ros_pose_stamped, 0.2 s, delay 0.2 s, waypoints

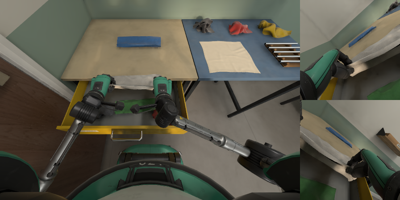R 456 -32 789, 52 1 -86, 86 1 52, 0, tips 15 38 125, 22 53 126, 4 52 126, -13 47 122, -28 49 110. L 465 188 790, 51 -1 -86, -86 0 -51, 1, tips 15 -40 124, 21 -54 125, 4 -57 125, -13 -50 122, -27 -52 109. Base. Head 0 50. Camera 163 0 1201, 47 0 -88, 0 -100 0
right_pose: {position: {x: 0.4560, y: -0.0317, z: 0.7886}, orientation: {x: 0.678, y: 0.685, z: 0.194, w: 0.185}}
right_gripper: {position: 0.0000}
right_thumb: {thumb_x: 0.0154, thumb_y: 0.0383, thumb_z: 0.1253}
right_index: {index_x: 0.0216, index_y: 0.0527, index_z: 0.1261}
right_middle: {middle_x: 0.0040, middle_y: 0.0519, middle_z: 0.1260}
right_ring: {ring_x: -0.0128, ring_y: 0.0468, ring_z: 0.1220}
right_little: {little_x: -0.0277, little_y: 0.0490, little_z: 0.1096}
left_pose: {position: {x: 0.4647, y: 0.1878, z: 0.7902}, orientation: {x: -0.682, y: 0.681, z: -0.191, w: 0.187}}
left_gripper: {position: 0.0005}
left_thumb: {thumb_x: 0.0154, thumb_y: -0.0400, thumb_z: 0.1239}
left_index: {index_x: 0.0213, index_y: -0.0544, index_z: 0.1251}
left_middle: {middle_x: 0.0039, middle_y: -0.0566, middle_z: 0.1247}
left_ring: {ring_x: -0.0128, ring_y: -0.0502, ring_z: 0.1218}
left_little: {little_x: -0.0271, little_y: -0.0521, little_z: 0.1092}
base: {forward: 0.0000, left: 0.0000, turn_left: 0.000}
head: {pan: 0.001, tilt: 0.872}

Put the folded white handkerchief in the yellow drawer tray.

right_pose: {position: {x: 0.4660, y: -0.0317, z: 0.7586}, orientation: {x: 0.673, y: 0.682, z: 0.206, w: 0.200}}
right_gripper: {position: 0.0002}
right_thumb: {thumb_x: 0.0154, thumb_y: 0.0490, thumb_z: 0.1221}
right_index: {index_x: 0.0207, index_y: 0.0457, index_z: 0.1236}
right_middle: {middle_x: 0.0043, middle_y: 0.0485, middle_z: 0.1245}
right_ring: {ring_x: -0.0128, ring_y: 0.0467, ring_z: 0.1220}
right_little: {little_x: -0.0276, little_y: 0.0490, little_z: 0.1095}
left_pose: {position: {x: 0.4747, y: 0.1878, z: 0.7602}, orientation: {x: -0.677, y: 0.677, z: -0.204, w: 0.202}}
left_gripper: {position: 0.0000}
left_thumb: {thumb_x: 0.0154, thumb_y: -0.0445, thumb_z: 0.1226}
left_index: {index_x: 0.0210, index_y: -0.0509, index_z: 0.1239}
left_middle: {middle_x: 0.0039, middle_y: -0.0557, middle_z: 0.1244}
left_ring: {ring_x: -0.0128, ring_y: -0.0508, ring_z: 0.1216}
left_little: {little_x: -0.0272, little_y: -0.0521, little_z: 0.1092}
base: {forward: 0.0004, left: 0.0001, turn_left: 0.000}
